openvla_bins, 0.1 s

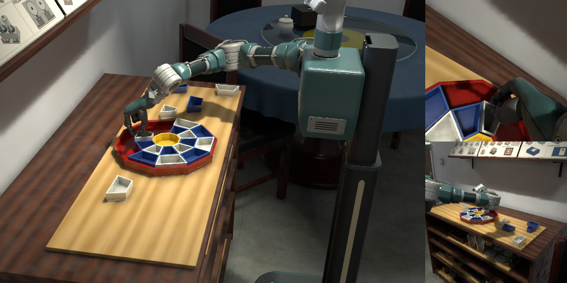R -248 -26 1812, 0 90 43, -97 -11 22, 0, tips 14 39 124, 24 51 125, 6 54 124, -10 43 55, -22 42 51. Base. Camera 944, 3 -87 -49

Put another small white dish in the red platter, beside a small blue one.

128 130 129 128 128 128 1 128 128 128 128 128 128 128 128 128 128 128 128 128 128 128 128 128 128
